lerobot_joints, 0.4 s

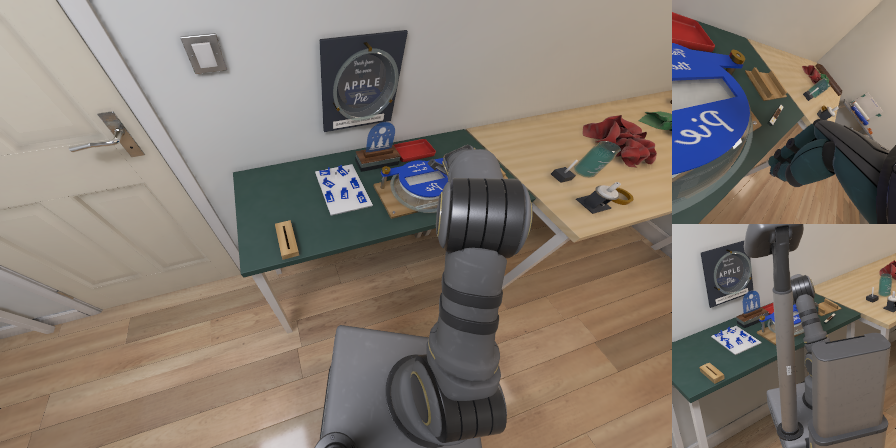R joints -15 31 -27 95 -25 35 68, 561 -128 903, 0 0 -100, 57 -82 0, 0, tips 12 34 104, 20 40 105, 5 41 105. Torso joints 497. Base. Camera 13 169 1460, 59 8 -80, 13 -99 0
{"j1.pos": -14.7, "j2.pos": 31.0, "j3.pos": -26.7, "j4.pos": 94.5, "j5.pos": -25.2, "j6.pos": 34.9, "j7.pos": 67.9, "grip.pos": 0, "thumb_x.pos": 12.4, "thumb_y.pos": 34.1, "thumb_z.pos": 104.0, "index_x.pos": 20.2, "index_y.pos": 40.2, "index_z.pos": 105.0, "middle_x.pos": 5.3, "middle_y.pos": 40.9, "middle_z.pos": 104.7, "t1.pos": 496.8, "forward.pos": 0.0, "left.pos": 0.0, "turn_left.pos": 0.0}

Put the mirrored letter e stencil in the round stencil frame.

{"j1.pos": -16.0, "j2.pos": 39.6, "j3.pos": -27.5, "j4.pos": 94.2, "j5.pos": -25.5, "j6.pos": 28.4, "j7.pos": 73.6, "grip.pos": 0, "thumb_x.pos": 12.8, "thumb_y.pos": 37.1, "thumb_z.pos": 103.1, "index_x.pos": 19.2, "index_y.pos": 40.2, "index_z.pos": 105.0, "middle_x.pos": 5.2, "middle_y.pos": 39.7, "middle_z.pos": 104.1, "t1.pos": 496.9, "forward.pos": 0.0, "left.pos": -0.1, "turn_left.pos": 0.0}
